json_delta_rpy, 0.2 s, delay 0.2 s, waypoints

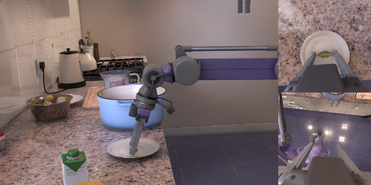R 318 -146 428, 0 0 -100, 0 -100 0, 80. L 752 139 20, 32 -1 -95, 0 -100 1, 62. Camera 720 1223 439, 0 -98 -22, -100 1 -5

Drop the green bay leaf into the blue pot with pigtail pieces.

{"right": {"position": {"x": 0.0, "y": -0.2, "z": 0.1}}, "left": {"position": {"x": -10.6, "y": 0.4, "z": 41.2}, "rotation": {"roll": -0.1, "pitch": 0.1, "yaw": 0.2}}}
